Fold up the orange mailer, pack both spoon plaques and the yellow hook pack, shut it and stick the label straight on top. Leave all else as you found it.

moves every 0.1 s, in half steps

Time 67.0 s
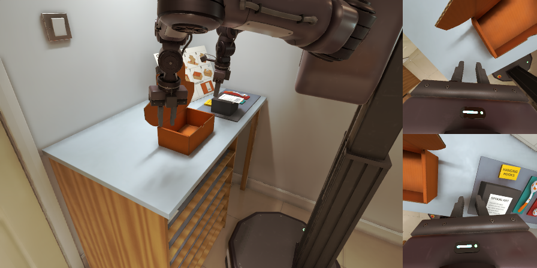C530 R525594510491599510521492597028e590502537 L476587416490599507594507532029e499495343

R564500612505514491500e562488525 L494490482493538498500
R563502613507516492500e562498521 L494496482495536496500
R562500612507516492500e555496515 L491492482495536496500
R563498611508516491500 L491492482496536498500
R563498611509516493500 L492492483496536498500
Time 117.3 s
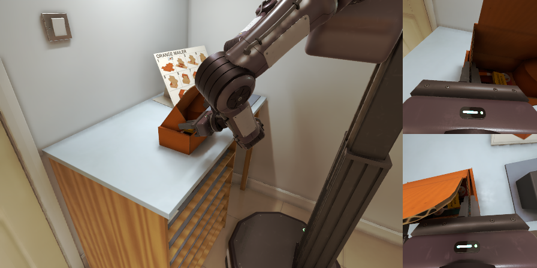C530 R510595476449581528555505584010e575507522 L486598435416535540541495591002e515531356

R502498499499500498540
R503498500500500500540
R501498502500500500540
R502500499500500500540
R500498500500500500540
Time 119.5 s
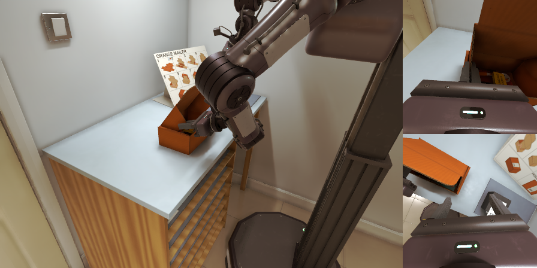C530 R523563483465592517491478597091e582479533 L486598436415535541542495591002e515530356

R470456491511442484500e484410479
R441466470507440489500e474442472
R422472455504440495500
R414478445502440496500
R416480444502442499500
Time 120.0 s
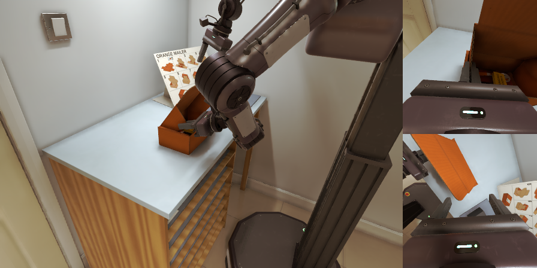C530 R507554475468595504438476575091e575466526 L486598436415535541542495591002e515530356

R426480451500448500500
R445484462500460500500
R466490476500474500500
R487494490
hold
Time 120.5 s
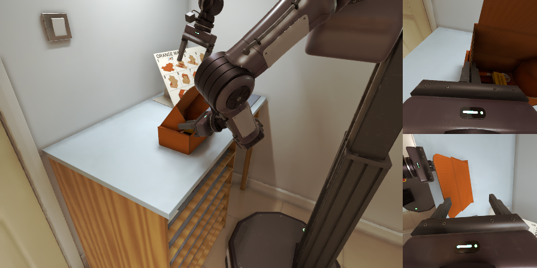C530 R493551466469595494418476551091e568465519 L486598436416535541542495591002e515530356

hold
hold
R506522505500498500500
R511546507500496500500
R518556501500496500500
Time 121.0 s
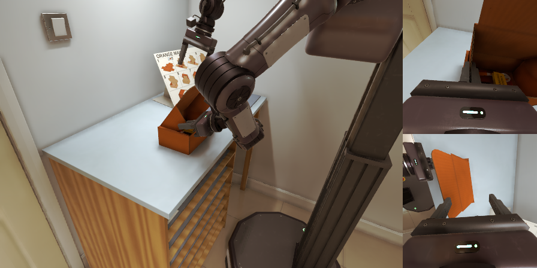C530 R494556467469595493417476550091e568468520 L486598436415535541542495591002e515530356

R524556492
R523560490498498497500
R521564491494498489500
R519568495492496483500
R516570498490494477500e481534479
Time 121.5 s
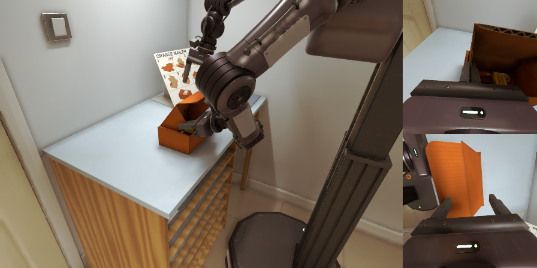C530 R499572464477597488414485549091e566477519 L486599436415534541542496591002e515531356

R508564504488494474500
R502552506486492473500
R497544510488492474500
R494538512489494476500
R493532511490494477500
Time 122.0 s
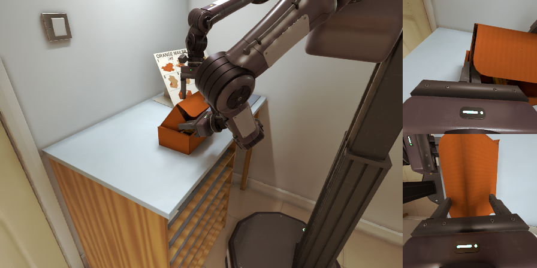C530 R499586466503597475411514544091e559485510 L486599436415534541542496591002e515531356

R493528511491494479500
R495522509492496483500
R495514506493496488500
R497506502
R498502501499500498500
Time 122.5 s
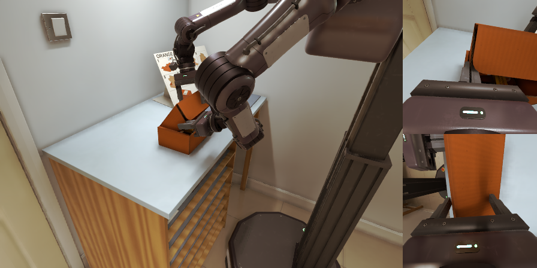C530 R497590467518593468413530539091e553490496 L486598436415535540541496591002e515530356

R501502502500500500500
hold
R501502502500500500493 L503498500502500499520
R501502504499498498500
R498504507
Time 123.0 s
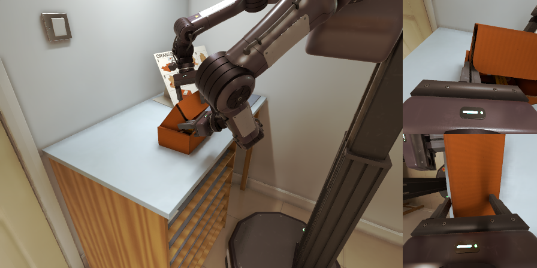C530 R496591468519593468413531538092e552491494 L486598436415535540541496591002e515530356

R498504504500498500500
L509498498
R506502498499500498497 L527490492e515512483
L540480479e526518465
L532480450e529506439
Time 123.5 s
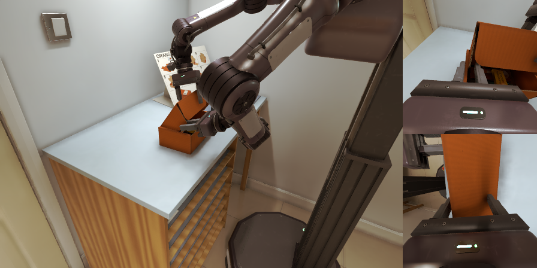C530 R495591468519593468412531537083e551492492 L490597433416535540541495591022e518533352

L512482427e529490419
L493490429e524480420
L481496439e519478437
L485500464e512486463
L493500485
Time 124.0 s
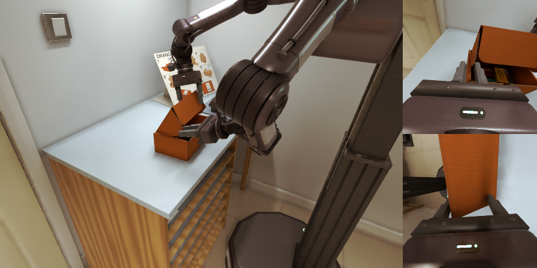C530 R496591467520592467412532537083e551492492 L489594418416535541542495591023e524529335

hold
hold
R508508501506504508500
R512514499512506519500
R515518496512506526500
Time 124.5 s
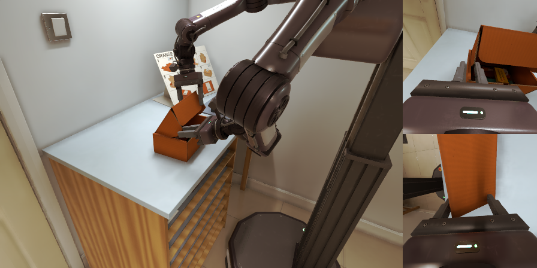C530 R496592468513595471411524540083e554491500 L489595417416535541542495591023e524528334

R516520495512506526500
R515522493512506526500
R513522490512506526500
R511524491512506526500
R509524493512508526500e512508516
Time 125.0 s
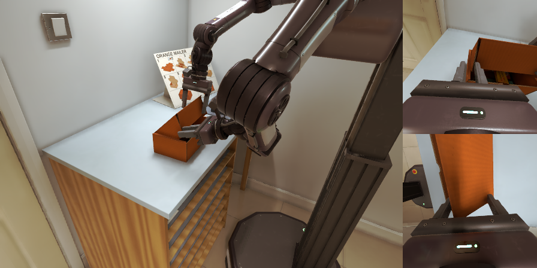C530 R498597466485598484411494546083e563493513 L488595417415535540541495591022e524528334

R509524493510506523500e510510510
R508520494509506518500
R506514495505504509500
hold
hold
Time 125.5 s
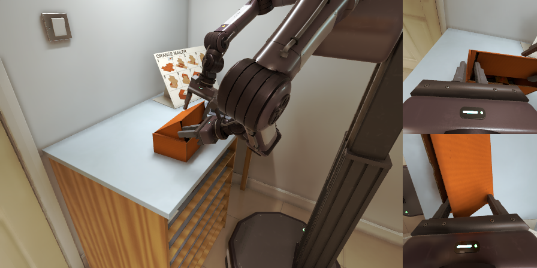C530 R499600466470595493416477548083e565494515 L489595418415535540541495591022e524528334

L519492492e511504489
L535484480e524504476
L531484455e530490457
L512486437e527472444
L498490438e521468448
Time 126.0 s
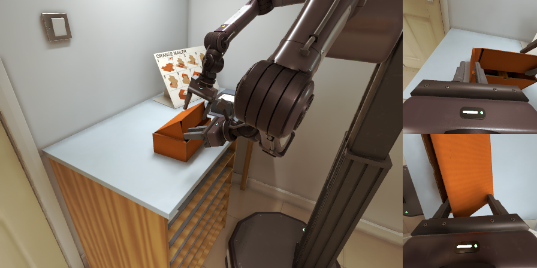C530 R499600466470595493416477548083e564494515 L494592409415535540541495591022e530526325

L492494451e516472462
L495496474
L499498493
hold
hold
hold
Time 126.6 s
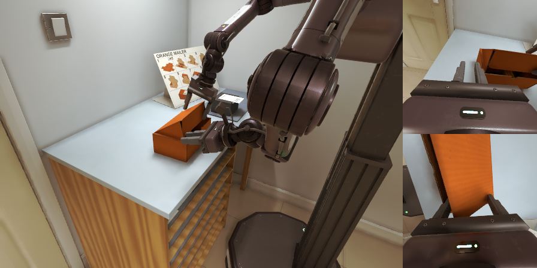C530 R499600466470595493416477548083e565494515 L492591402415535540541495591022e531522320

hold
L501500502
hold
L501500502
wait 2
R510506497495494494500
R516508498494490492500
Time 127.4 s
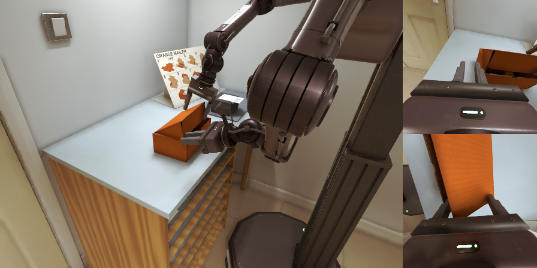C530 R499600466472595491414479546083e565494515 L492591402415535540541495591022e531522320

R516508498
hold
R510506497498500494500
hold
hold
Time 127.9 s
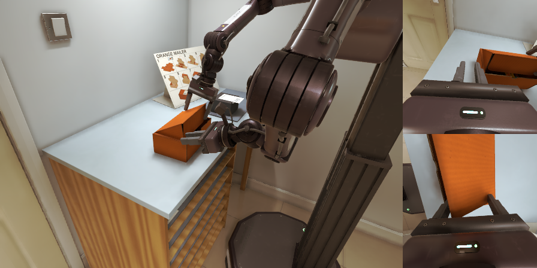C530 R500601465473596490413480545083e565494516 L492591402415535540541495591022e531522320

R518502494496498488527
R527500489496496478500
R527504489499496473500
R527512489504498469500
R522524493506498472500
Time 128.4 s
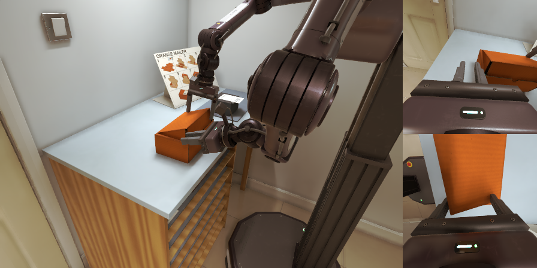C530 R504600463489599491410494543096e561493511 L492591402415535540541495591022e531522320

R512530496508498481500
R507522499507500489500
R504506499
R504482502500500497500
R504458502502500496500
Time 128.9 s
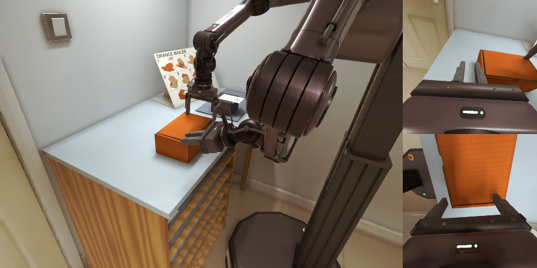C530 R505601463497600497410499543110e558494505 L492591402416535540541495591022e531522320

R502442499505500496500e491462495
R503444498505500496500
R504466499503500498500
hold
hold
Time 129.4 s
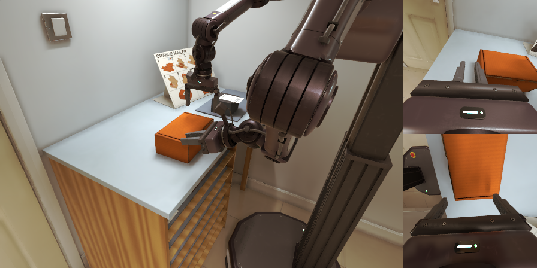C530 R505592463499600500410499543110e556488505 L492591402416535540541495591022e532522320

hold
hold
hold
R503498498
hold
hold
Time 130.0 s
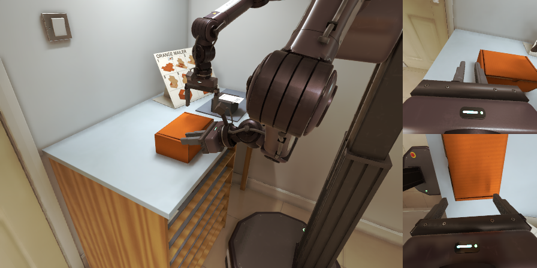C530 R505592463499600500410499543110e556488504 L492591402415535540541495591022e532522320

R501500502
hold
hold
R520494520501500502460
R539492541502500506460
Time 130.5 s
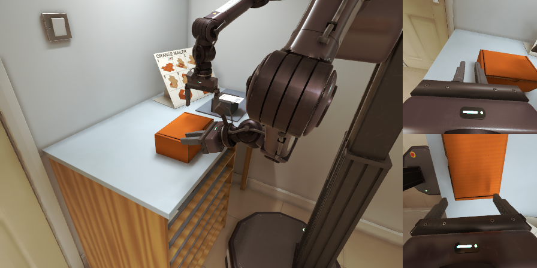C530 R507592464499600500410499543110e557487506 L492591402416535540541495591022e532522320

R555488564506502511460
R571486579507502512500e561478582 L502498503498502501500
R579486585505502514500e573472585 L497496512494514499500
R580488587505504514460e583474580 L490494523490528497500
R580494587507504512465 L483492534485542497500
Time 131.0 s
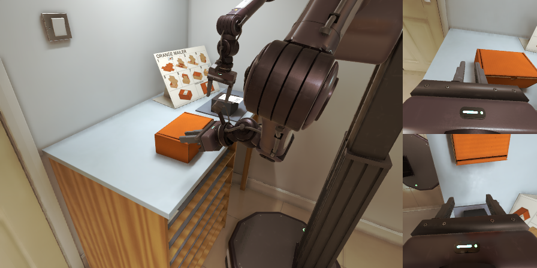C530 R525589485487599506412486545069e576481528 L491591405420537548551498586022e529517318

R579498588507502512500 L478490540481552495500
R580506587507502512500 L479490544478558494500
R579508588507504515500e636514554 L480490543477560493500
R578512587507504515500e655532539 L482490542477560493500
R577514582507502512500e653530521 L482490539477560493500
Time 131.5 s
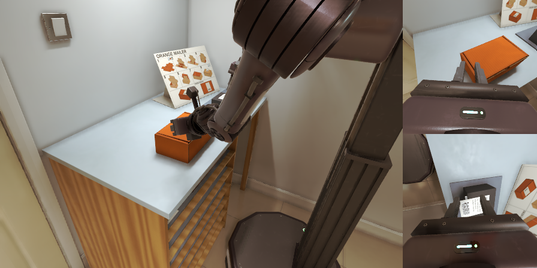C530 R546591509475596513416472546048e611483543 L484589416455552572587509548022e524499313

R563512568507502509500e622520504 L482490539475560491500
R544508550505502506500 L479490534475560491500
R522504526502500503500 L477490533477560493500
L477490533478560492500
L477490533478560492500
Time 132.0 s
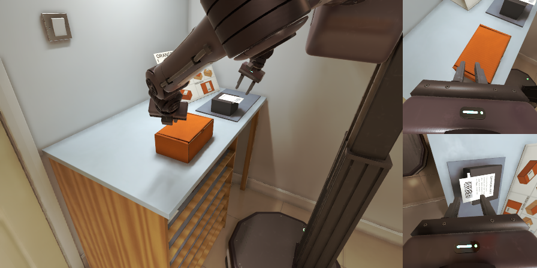C530 R556593520470594517418466545048e631486544 L478587426501570571599507492022e514498322

L481488530478556494500
L486488524482546496500e438490593
L491490517486536495500e452486585
L495492509492520499500
hold
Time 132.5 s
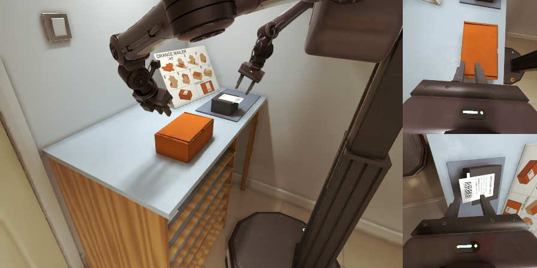C530 R556593520470594516418466545048e632485544 L474584432528579555589499455022e501497342

hold
L502500499500500500500
L502500499
hold
hold
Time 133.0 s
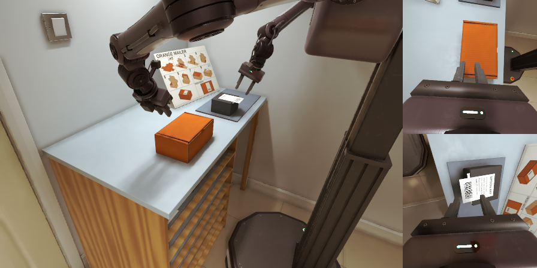C530 R556593520470594517418466545048e631485544 L474585432528579554589499455022e501497342

hold
hold
R500500500 L502498499
R500500500
hold
hold
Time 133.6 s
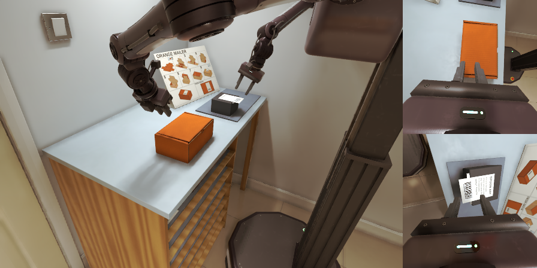C530 R556593520470594517418466545048e631486544 L474584432528579554589499455022e501497342

R500516500
R498534501
R496542501
R494540502
R495536504e487524500
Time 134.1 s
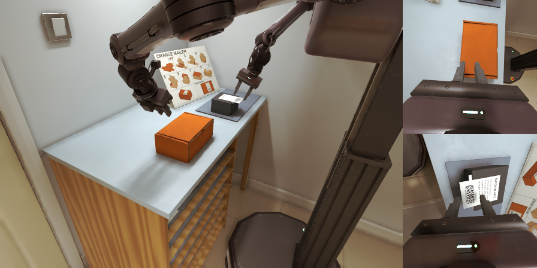C530 R555600520470594517418466545048e626489544 L474584432528579554589499455022e501497342

R495528504
R498516501
hold
R502498499
hold
hold
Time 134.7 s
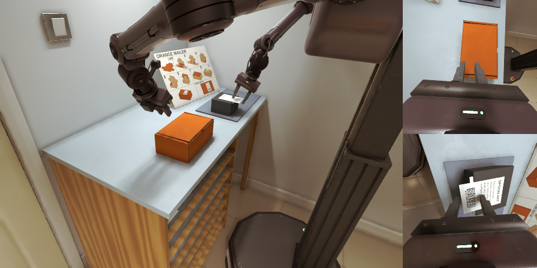C530 R554605521470594517418466545048e625492543 L474584432528579554589499455022e501497342

hold
R497496502
R492492503
R491486502
R494480502
R491476505
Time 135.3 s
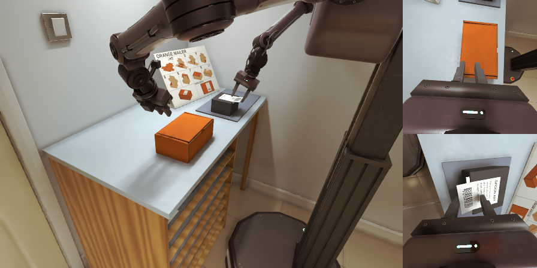C530 R552603522470594516417466545048e625491544 L474584432528579554589499455022e501497342

R492480503
R498488501
hold
hold
hold
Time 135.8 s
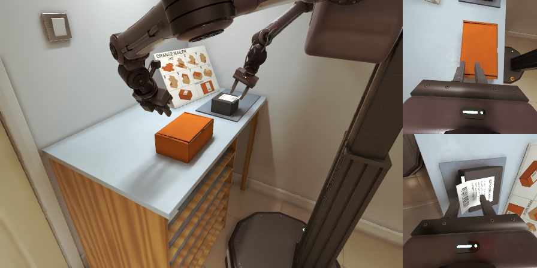C530 R551600522470594517418466545048e626490544 L474584432528579554589499455022e501497342

hold
R502498499500500500460
R502498499500500500460
R502498499500500500460
R502500499
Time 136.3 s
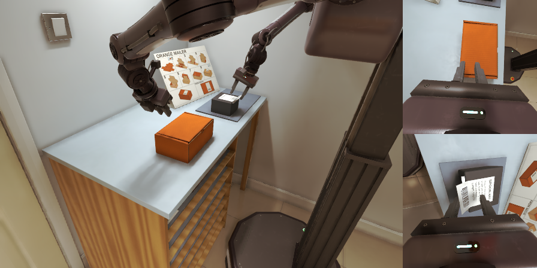C530 R551600522470594516418466545048e626490544 L474584432528579554589499455022e501497342

hold
R500498500500500503461
hold
hold
hold
